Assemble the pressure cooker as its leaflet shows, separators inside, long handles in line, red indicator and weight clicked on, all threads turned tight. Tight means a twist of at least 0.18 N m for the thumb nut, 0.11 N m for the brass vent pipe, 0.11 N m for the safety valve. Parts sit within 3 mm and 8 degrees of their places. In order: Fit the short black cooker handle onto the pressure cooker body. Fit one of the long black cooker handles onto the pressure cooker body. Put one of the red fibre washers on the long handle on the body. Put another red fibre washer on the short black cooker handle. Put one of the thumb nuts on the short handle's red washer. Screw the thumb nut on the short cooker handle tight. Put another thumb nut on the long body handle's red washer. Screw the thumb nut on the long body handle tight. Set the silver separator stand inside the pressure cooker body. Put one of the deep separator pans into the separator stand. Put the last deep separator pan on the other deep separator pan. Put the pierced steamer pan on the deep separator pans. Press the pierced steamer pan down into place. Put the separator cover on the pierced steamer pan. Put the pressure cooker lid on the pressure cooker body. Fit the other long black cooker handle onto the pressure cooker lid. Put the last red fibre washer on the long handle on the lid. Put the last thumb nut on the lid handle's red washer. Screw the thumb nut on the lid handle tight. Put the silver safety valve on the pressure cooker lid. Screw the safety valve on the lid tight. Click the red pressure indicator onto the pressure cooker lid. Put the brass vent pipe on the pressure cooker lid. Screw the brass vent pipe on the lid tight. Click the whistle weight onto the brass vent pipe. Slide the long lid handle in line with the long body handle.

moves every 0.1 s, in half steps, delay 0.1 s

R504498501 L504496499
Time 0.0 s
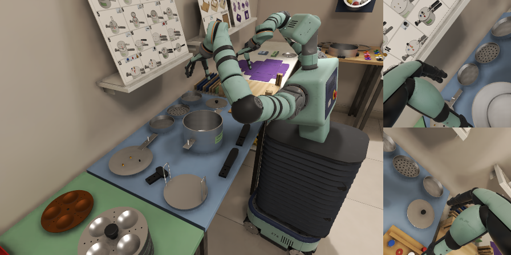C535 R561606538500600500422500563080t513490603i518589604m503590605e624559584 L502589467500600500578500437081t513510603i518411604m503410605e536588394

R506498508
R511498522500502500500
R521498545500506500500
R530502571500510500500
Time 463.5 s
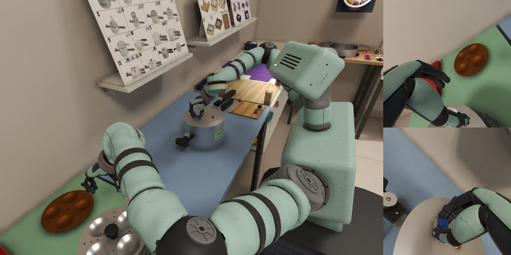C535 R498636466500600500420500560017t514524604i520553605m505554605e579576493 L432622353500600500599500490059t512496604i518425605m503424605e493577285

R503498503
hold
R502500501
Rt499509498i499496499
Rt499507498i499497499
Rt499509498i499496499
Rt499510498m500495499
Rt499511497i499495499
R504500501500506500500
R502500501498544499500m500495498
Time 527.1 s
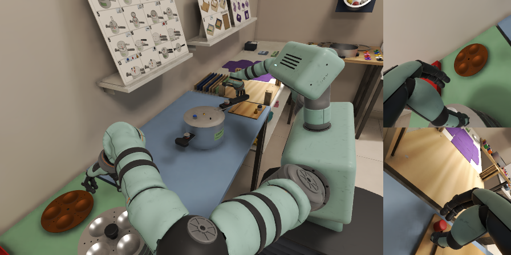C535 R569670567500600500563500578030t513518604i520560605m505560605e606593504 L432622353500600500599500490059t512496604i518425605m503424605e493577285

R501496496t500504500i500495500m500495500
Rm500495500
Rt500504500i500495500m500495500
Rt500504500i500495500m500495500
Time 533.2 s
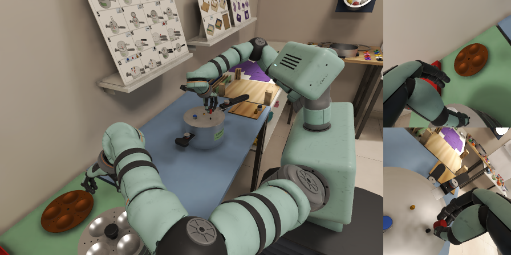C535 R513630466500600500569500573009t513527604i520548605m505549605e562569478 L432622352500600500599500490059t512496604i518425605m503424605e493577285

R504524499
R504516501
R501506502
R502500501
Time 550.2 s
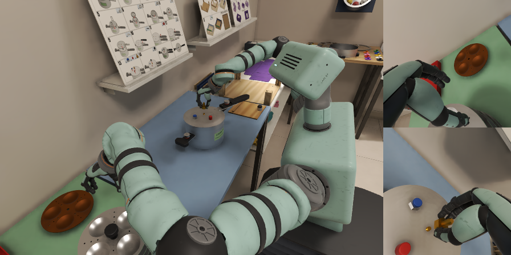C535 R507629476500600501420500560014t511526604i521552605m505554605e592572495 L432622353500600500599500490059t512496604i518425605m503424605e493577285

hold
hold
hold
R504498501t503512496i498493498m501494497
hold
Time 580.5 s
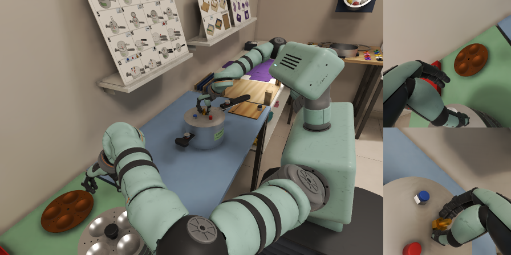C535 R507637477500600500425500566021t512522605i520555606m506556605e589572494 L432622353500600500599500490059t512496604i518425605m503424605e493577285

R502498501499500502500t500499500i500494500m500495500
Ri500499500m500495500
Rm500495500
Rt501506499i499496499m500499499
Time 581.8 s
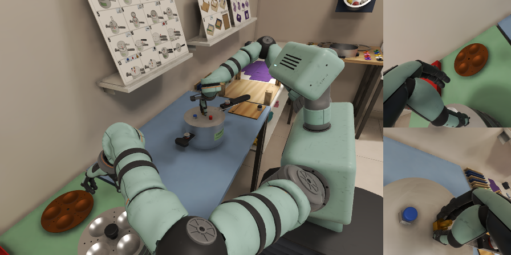C535 R507637477500600500506500600015t511522604i521549606m505550605e568568482 L432622353500600500599500490059t512496604i518425605m503424605e493577285

R502500499500602500500m500495498
R504500501500602500500i498492497
R502498501501600498500t504512497
R502498501500600500500
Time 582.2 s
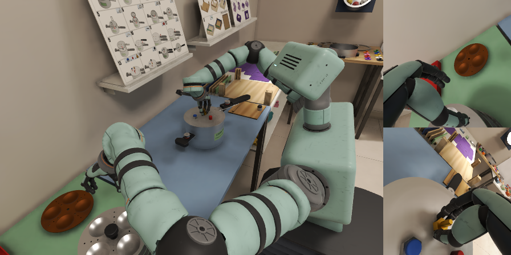C535 R507637477500600500575500566014t511523604i521550606m505551605e557572476 L432622353500600500599500490059t512496604i518425605m503424605e493577285

R502498501500602500500
R504498501500602500500
R504498501500602500500
R504498501500602500500
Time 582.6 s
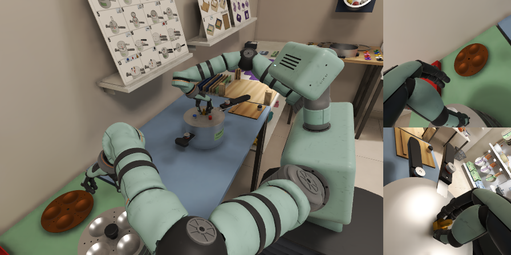C535 R507637477500600500600500495014t511523604i521550606m505551605e554580478 L432622352500600500599500490059t512496604i518425605m503424605e493577285

R504498501500602500500e522560550
R503500503500602500500
R505500504499602502500
R505498504499602502500
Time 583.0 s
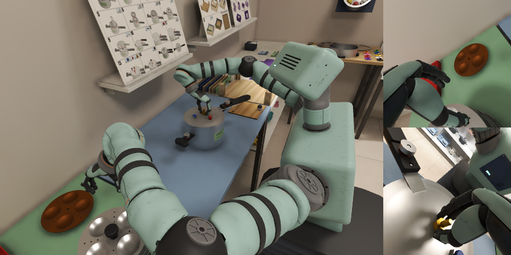C535 R507637477500600501568500426014t511524604i521550606m505551605e562592490 L432622352500600500599500490059t512496604i518425605m503424605e493577285

R505498504498602499500t505512497i498491497
R505498504498602501500e577538546
R505496504499604502500
R505494504499582502500
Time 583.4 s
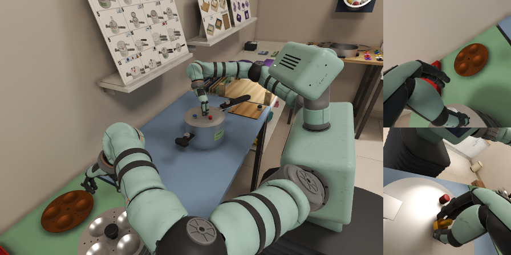C535 R507637477501600501497501400014t512524604i521550606m505551605e579600500 L432622353500600500599500490059t512496604i518425605m503424605e493577285

R506494502498538501500
R504496501498510501500
hold
hold
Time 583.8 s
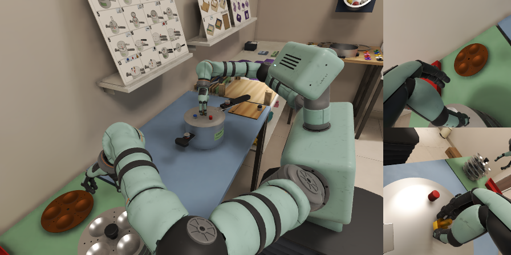C535 R507637477501600500470500405014t512524604i521550606m505551605e583601502 L432622353500600500599500490059t512496604i518425605m503424605e493577285

Rt502506499i498495499m500497499
Rt499500500i500499500m500499500
Rt500499500i500501500m500501500
Rt500498500i500501500m500502500
Rt501498500i500502500m500502500
Rt501497500i500503500m500503500
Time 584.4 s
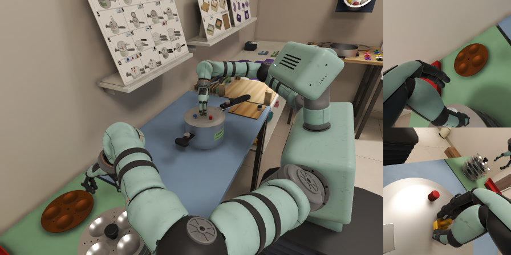C535 R507637477500600500470500405019t512522604i521553607m505554606e583601502 L432622353500600500599500490059t512496604i518425605m503424605e493577285

Rt500499500i500503499m500503499
Rt500501500
Rt500501500i500501500
Rt500501500i499503500
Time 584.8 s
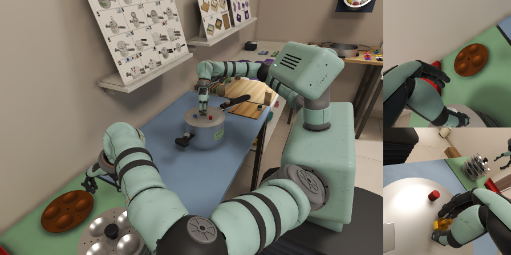C535 R507637477500600500470500405022t512521604i521555606m505557605e583601502 L432622353500600500599500490059t512496604i518425605m503424605e493577285

R502492501500476500500t500496500i499507500m500505501
R504486501502434501500t500495500i499507499m500506500
R502482499501406502500
R501480498499396502500t501497500
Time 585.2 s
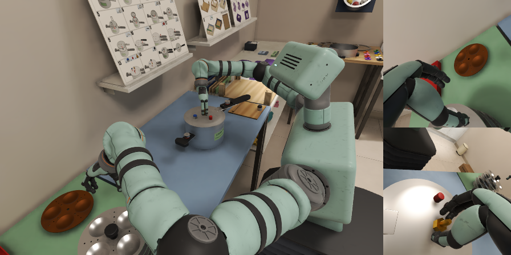C535 R507635478499600500512500401032t512517604i520562605m505562605e574598498 L432622353500600500599500490059t512496604i518425605m503424605e493577285

R501482496500396500500
R503488497502396501500
R503494497502396501500
R502496499502396501500
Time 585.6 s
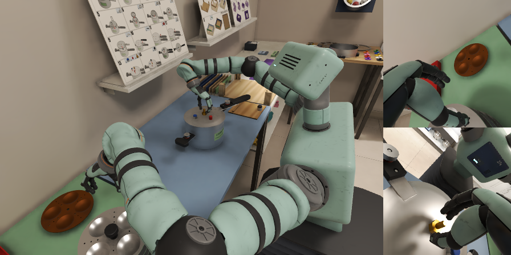C535 R507634477499600499585500448034t513516604i520563605m505563605e559585485 L432622353500600500599500490059t512496604i518425605m503424605e493577285

R504496501502396501500
R504496501502396501500
R504496501502396501500
R504498501502396501500
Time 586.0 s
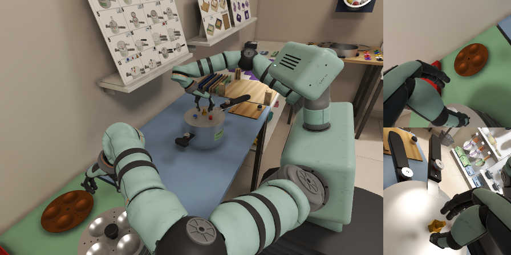C535 R507633477500600499599501514034t513516604i520563605m505563605e555575475 L432622352500600500599500490059t512496604i518425605m503424605e493577285

R504498501502396501500
R504496501502396501500
R504496501502396501500
R504498501500398500500e546486529
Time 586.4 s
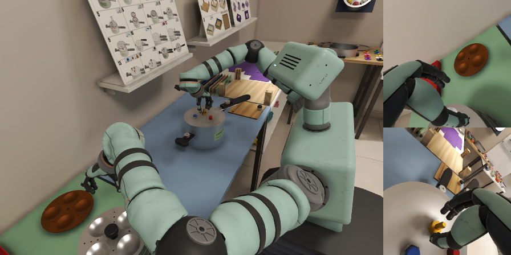C535 R507633477500600500558500582034t513516604i520563605m505563605e562567477 L432622353500600500599500490059t512496604i518425605m503424605e493577285

R502498501499398502500
R502498501499398502500
R504500501500398500500
R504508501498398499500
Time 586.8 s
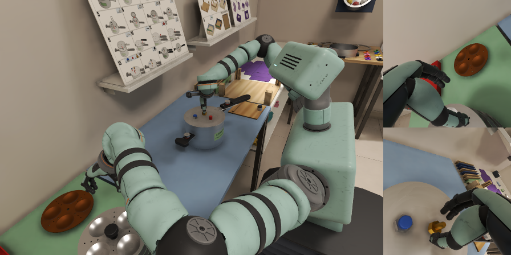C535 R507634477500600501482499598034t513516604i520563605m505563605e575566485 L432622353500600500599500490059t512496604i518425605m503424605e493577285

R502512501498398501500
R502514501498400501500
R504510501498422501500t500506500i500496500m501496500
R503504503498464501500
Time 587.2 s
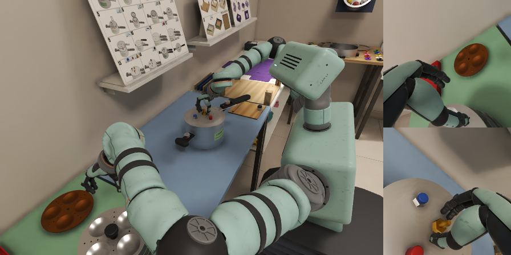C535 R507637477500600501421500561033t513517605i520562605m505562605e590573495 L432622353500600500599500490059t512496604i518425605m503424605e493577285

Ri500496500m500496500
Rt500505500i500496500m500496500
Rt500504500i500496500m500496500
Rt500499500i500496500m500496500
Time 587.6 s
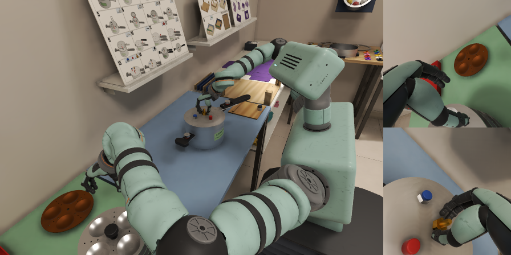C535 R507637477500600500419500559022t513522605i520557605m505557605e591573495 L432622353500600500599500490059t512496604i518425605m503424605e493577285

Ri500496500m500496500
Ri500496500m500496500
Ri500496500m500496500
Ri500495500m500495500
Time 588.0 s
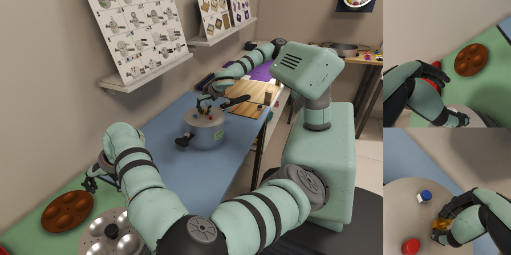C535 R507637477500600500419500559019t513520605i520552605m506552605e591573495 L432622353500600500599500490059t512496604i518425605m503424605e493577285

Ri500495500m500495500
Rt500504500i499499500m500499500
Rt501509498i499498498m500498498
Rt501514497i499496498m499497498
R504498499500524500500i499495498m499495497
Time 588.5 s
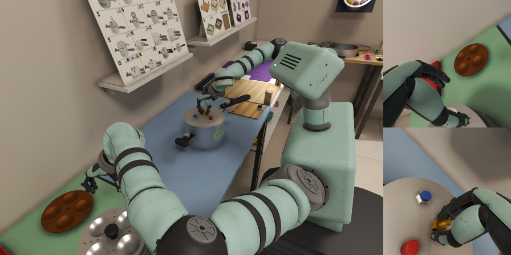C535 R507637477500600500419500559017t513522605i520551605m506551605e591573495 L432622353500600500599500490059t512496604i518425605m503424605e493577285

R502500501500568500500t501511497
R502500501500598500500t501508498m500496498
R500498500502606499500t501509498m500496499
R502500501502608499500t502511498i499494499
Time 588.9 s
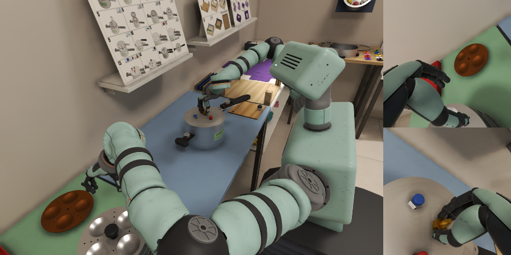C535 R507637477500600499471501596016t512522604i520551605m505550604e577569488 L432622353500600500599500490059t512496604i518425605m503424605e493577285

R502498501502610501500t502513497m500495499
R502498501501610498500t503513497i499494498m500495498
R502500501501608498500
R502500501502608499500
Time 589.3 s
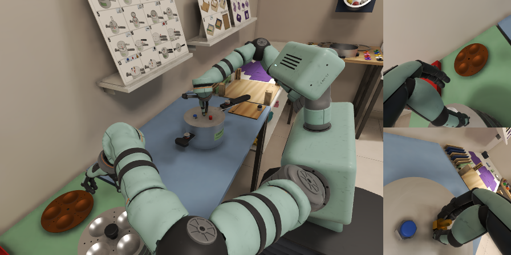C535 R507637477500600499543501590015t511523604i520550605m505551605e562570479 L432622353500600500599500490059t512496604i518425605m503424605e493577285

R502498501500608500500
R502498501500608500500
R504500501500608500500
R504500501500608500500
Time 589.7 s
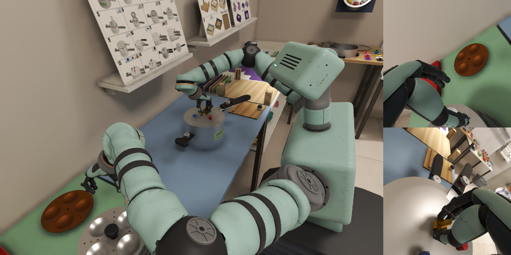C535 R507637477500600500595500530015t511523604i520551605m505551605e555576476 L432622353500600500599500490059t512496604i518425605m503424605e493577285

R504498501500608500500
R504498501500608500500e514556541
R504500501498608499500
R506498502498608499500
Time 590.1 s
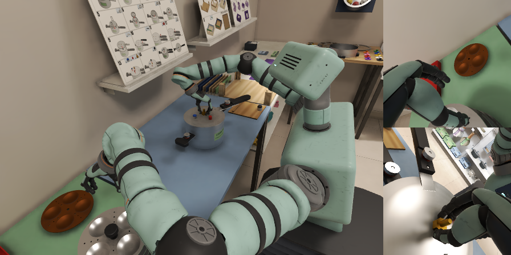C535 R507637477500600501587501450015t511523604i520551605m505551605e558587485 L432622353500600500599500490059t512496604i518425605m503424605e493577285

R506496502498608499500
R506496502498584499500
R506494502498542501500
Rt504512497m500494498
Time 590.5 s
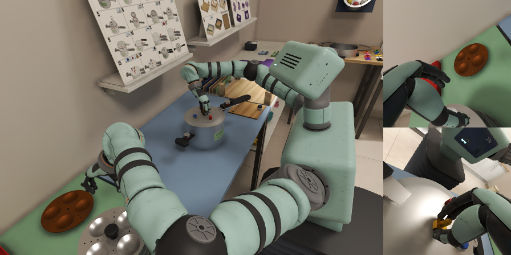C535 R507637477501600500537500407015t511523604i520551605m505551605e568596494 L432622353500600500599500490059t512496604i518425605m503424605e493577285

R504496501
hold
Rt505520493i498489496m499490495
Rt506529487i497484494m499485492
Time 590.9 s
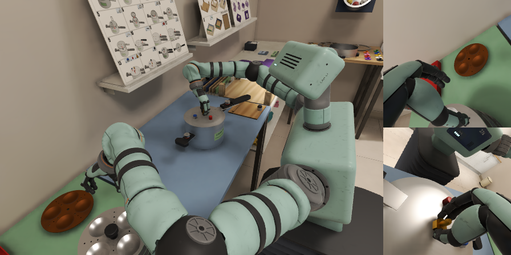C535 R507637477500600500535500406015t512523604i520551605m505551605e568597495 L432622353500600500599500490059t512496604i518425605m503424605e493577285

R506496502500510500500t506530487
R506498502500524500500t506530486i497483493m499484492
R506500502500550500500t506530487
R507498504502582501500i496483493
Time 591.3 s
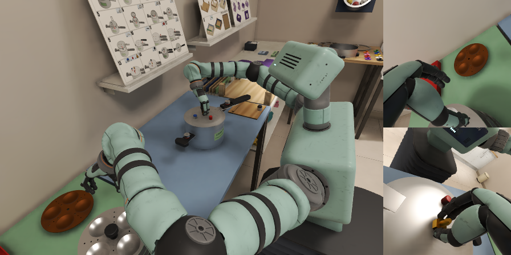C535 R507638477500600500522500402012t511525604i521551605m502549604e573599497 L432622353500600500599500490059t512496604i518425605m503424605e494577285

R508498502502604501500t507529487i495482492m503491495
R508498502499610502500
R506498502498586501500
R506498500498542501500t512527487i495481491m502487493
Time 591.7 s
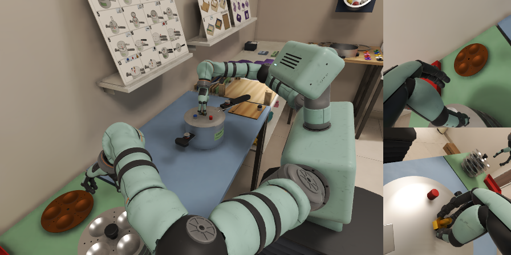C535 R507637477500600501450501413010t506528603i522551605m503549604e589604503 L432622353500600500599500490059t512496604i518425605m503424605e494577285

hold
Rt514527488m500484492
Rt515525488i490482491
hold
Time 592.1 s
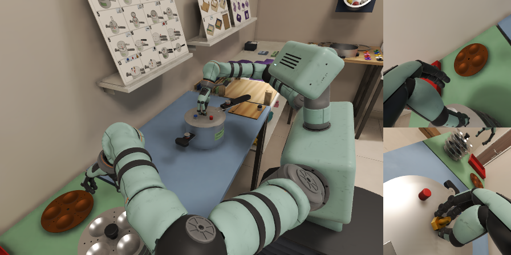C535 R507638477500600500441500419007t506529602i526548604m506550604e591604504 L432622353500600500599500490059t512496604i518425605m503424605e493577285

R506496500
Rt517526488i493481491
R506494502t509514496i496490497m500492497
Rt499500500i501499500m500503501
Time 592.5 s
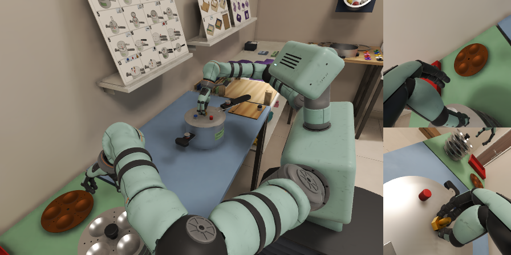C535 R507638477500600499441500419003t509530603i519551605m505541601e591604504 L432622353500600500599500490059t512496604i518425605m503424605e493577285

Rt496497500i504499500m500511505
Rt497497500i502500499m500510503
Rt499496500i501500499m500506501
Rt499496500i501501499m500504500
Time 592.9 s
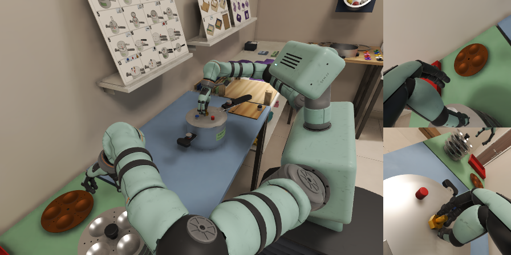C535 R507637477500600500441500419011t506528603i523554606m505550605e591604504 L432622353500600500599500490059t512496604i518425605m503424605e493577285

R502498501t502494501i500505500m500506501
Rt504495501i498506499m500506500
Rt505496502i497504500
Rt504498501i497501500m500502500
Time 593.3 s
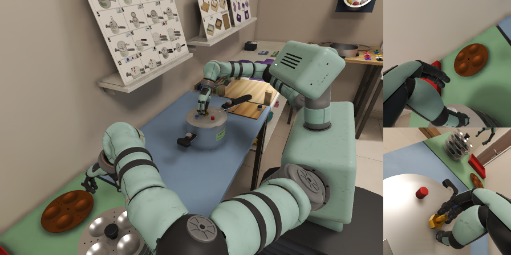C535 R507637477500600500441500419022t509522603i522558605m505556605e591604504 L432622353500600500599500490059t512496604i518425605m503424605e493577285

R502494499t503495501i498503501m500505501
R502486499t502495500i499503500
R502476501m500504500
R502466501
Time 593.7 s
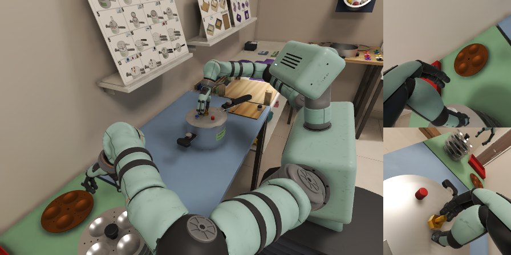C535 R507636477500600500441500419031t512518604i520561605m505561606e590603504 L432622353500600500599500490059t512496604i518425605m503424605e493577285

R502460499i500501500
R502458499
R502468499
R502484499
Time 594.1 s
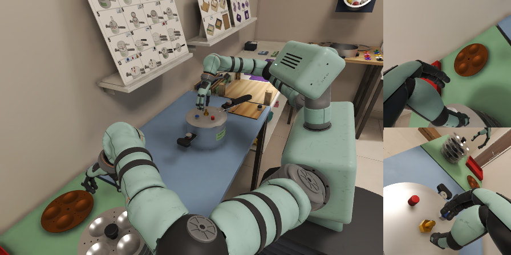C535 R507628477500600500441500419033t512516604i520562605m505562605e590599503 L432622353500600500599500490059t512496604i518425605m503424605e493577285

hold
hold
R494492513500496500500t500496500i500504500m500505500
R490484528500492500500
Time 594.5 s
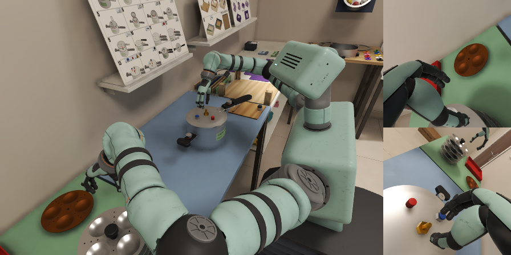C535 R507627477500600500441500419033t512516604i520562605m505562605e589599503 L432622353500600500599500490059t512496604i518425605m503424605e493577285

R495482557500486500500
R504486582500480500500
R527494590502476501500
R550506590502476501500
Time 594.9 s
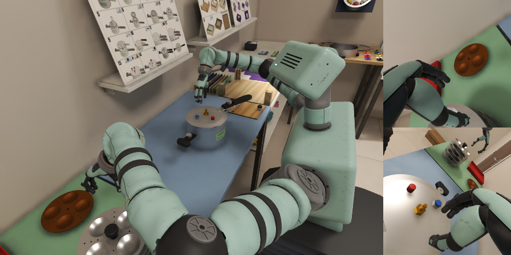C535 R507624492500600499452499412041t512513604i520566605m505567605e585596501 L432622353500600500599500490059t512496604i518425605m503424605e493577285

R565514586500476500500
R574518578502476501500
R578522571502474501500
R583526567501474498500
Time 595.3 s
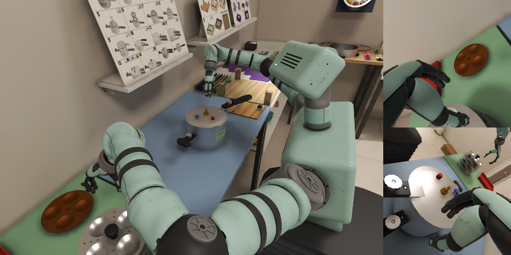C535 R521628510499600500469499405041t512513604i520566605m505567605e590595503 L432621353500600500599500490059t512496604i518425605m503424605e493577285

R587528561501476498500
R588530555502476501500
R592532550502474501500
R593532546501474498500
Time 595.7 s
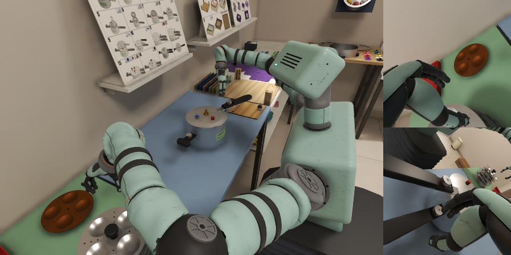C535 R539635524499600499488499401041t512513604i520566605m505567605e597595504 L432622353500600500599500490059t512496604i518425605m503424605e493577285

R594532543501476498500
R597534539502476499500
R599536533502474499500
R600536528501474498500
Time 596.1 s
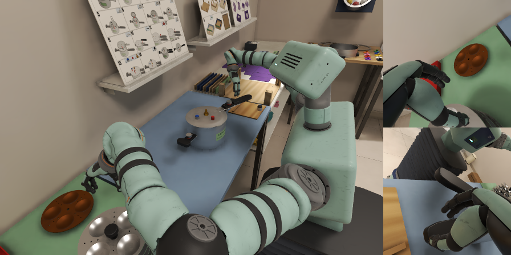C535 R560642534499600500507500400041t512513604i520566605m505567605e605595504 L432622353500600500599500490059t512496604i518425605m503424605e493577285

R602536520501474498500
R602534514502474499500
R596532504502476499500
R586528497501480498500
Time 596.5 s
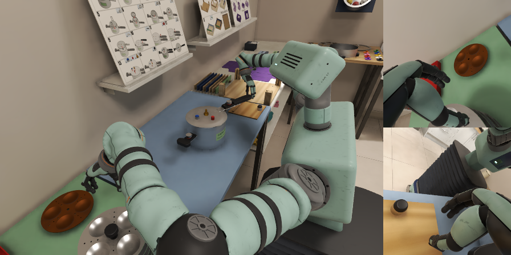C535 R582651538499600500526500403041t512513604i520566605m505567605e617594503 L432621353500600500599500490059t512496604i518425605m503424605e493577285

R562520492501486498500
R538510492500492500500
R516502494500496500500
hold
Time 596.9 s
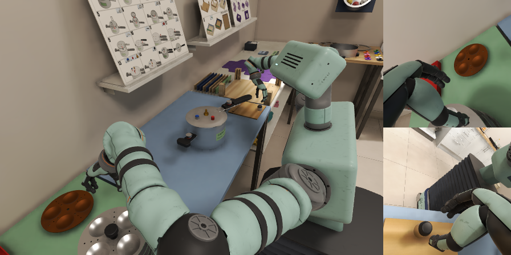C535 R593655538499600500535500406041t512513604i520566605m505567605e623594502 L432621353500600500599500490059t512496604i518425605m503424605e493577285

hold
hold
R503498497
hold
R501508498
